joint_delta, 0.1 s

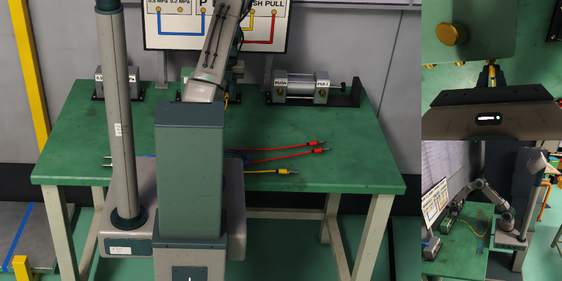R joints 19 46 14 93 -15 43 2, 604 -92 66, -1 -1 -100, 0 -100 1, 14. Torso joints 530. Base. Camera -1000 -41 1008, 81 0 -58, 1 -100 2

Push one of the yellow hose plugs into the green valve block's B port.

R495518500465500509498486 B500500500
